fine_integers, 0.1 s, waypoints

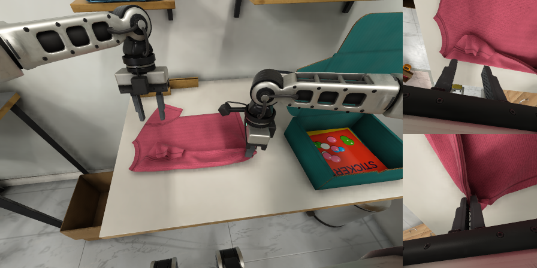R 378 -188 825, -10 0 -99, 96 -27 -10, 4. L 468 74 922, -26 0 -97, -10 -99 2, 44. Base. Head -8 50. Camera 116 -11 1246, 64 -9 -77, -14 -99 0
37848,-18784,82522,-24481,-18633,1236,411,46843,7440,92180,31019,-1567,-4062,4374,0,0,0,-1389,8739

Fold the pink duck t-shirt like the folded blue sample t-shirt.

38251,-18706,82405,-24766,-17892,1694,245,46785,7427,92161,31019,-1567,-4063,4374,-1,3,3,-1355,8717
